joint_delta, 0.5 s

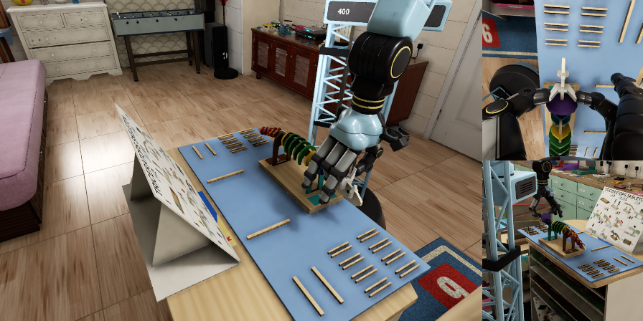R joints -26 56 -20 109 44 23 8, 658 98 929, 0 -2 -100, 82 -57 1, 38, tips 0 -31 158, 30 94 176, 0 30 160, -30 94 176. Torso joints 727. Base. Camera 1263 129 1348, -74 -38 -56, -46 89 -1

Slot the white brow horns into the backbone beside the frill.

R500500500500500500500511t500494501i500500500m500506501r500500501
